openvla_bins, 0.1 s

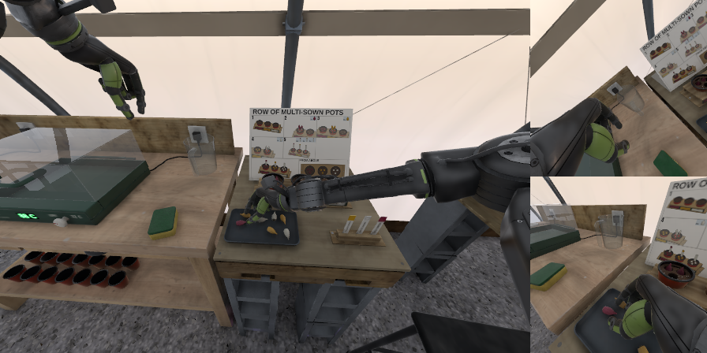R -50 118 539, -60 72 34, -25 -57 78, 12, tips 15 28 125, 15 66 125, 6 44 74, -10 40 66, -22 39 59. L -296 -150 401, 0 81 58, -6 58 -81, 12, tips 15 -28 125, 15 -66 125, 6 -44 74, -10 -40 66, -22 -39 59. Base. Camera 461, 0 -81 -59

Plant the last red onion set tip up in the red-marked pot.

120 132 132 128 133 130 33 128 128 128 128 128 128 128 128 128 128 128 128 128 128 128 128 128 128 128 128 128 32 128 128 128 128 128 128 128 128 128 128 128 128 128 128 128 128 128 128
